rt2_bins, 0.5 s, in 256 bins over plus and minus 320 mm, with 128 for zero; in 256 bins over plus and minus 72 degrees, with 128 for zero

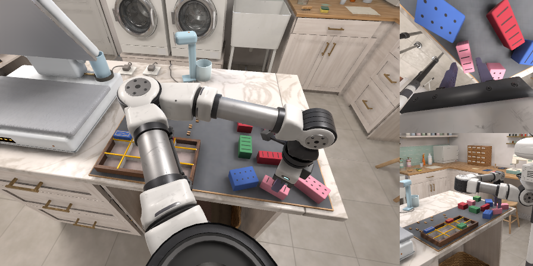R 532 -178 953, 0 0 -100, 89 -45 0, 44. Base. Head 9 49. Camera 247 12 1450, 65 10 -75, 15 -99 0

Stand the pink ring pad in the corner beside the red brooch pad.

0 128 127 120 128 128 127 153 128 128 128 128 128
